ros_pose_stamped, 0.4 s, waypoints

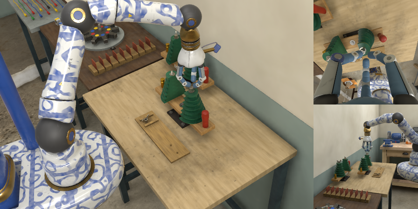R 518 165 215, 0 0 -100, -44 -90 0, 13, tips 0 -16 144, 10 8 146, -12 8 145. Base. Camera 257 -822 1040, 10 74 -67, 97 -21 -10
pose: {position: {x: 0.5182, y: 0.1653, z: 0.2150}, orientation: {x: -0.974, y: 0.227, z: -0.002, w: 0.001}}
gripper: {position: 0.0129}
thumb: {thumb_x: 0.0000, thumb_y: -0.0165, thumb_z: 0.1441}
index: {index_x: 0.0101, index_y: 0.0081, index_z: 0.1455}
middle: {middle_x: -0.0116, middle_y: 0.0076, middle_z: 0.1450}
base: {forward: 0.0000, left: 0.0000, turn_left: 0.000}

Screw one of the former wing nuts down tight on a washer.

pose: {position: {x: 0.5168, y: 0.1690, z: 0.2155}, orientation: {x: -0.980, y: -0.197, z: -0.001, w: 0.001}}
gripper: {position: 0.0212}
thumb: {thumb_x: 0.0000, thumb_y: -0.0183, thumb_z: 0.1459}
index: {index_x: 0.0161, index_y: 0.0091, index_z: 0.1465}
middle: {middle_x: -0.0155, middle_y: 0.0095, middle_z: 0.1461}
base: {forward: 0.0000, left: 0.0001, turn_left: 0.000}
